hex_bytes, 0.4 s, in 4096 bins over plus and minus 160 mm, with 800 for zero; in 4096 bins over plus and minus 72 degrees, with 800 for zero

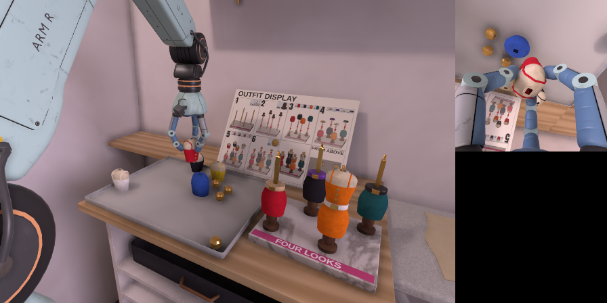R -96 239 672, 0 100 0, -78 0 62, 36, tips 0 -26 147, 22 13 146, -23 13 146. Base. Camera 385, 1 36 93, 100 -3 0

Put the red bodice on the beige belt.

8144105908077FFB47D9E80080D7F37F27F37F38197F47F9800800800
